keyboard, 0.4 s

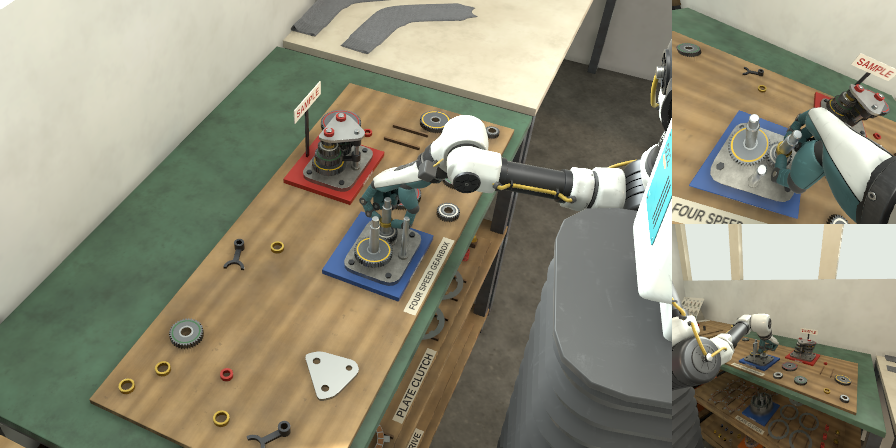R 95 1005 1012, -14 95 -27, -86 2 51, 11, tips 18 28 106, 18 63 108, 6 45 64, -10 43 57, -22 41 52. Camera 1074, 0 70 71, 100 -1 0

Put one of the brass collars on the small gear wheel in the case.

> f12 x11
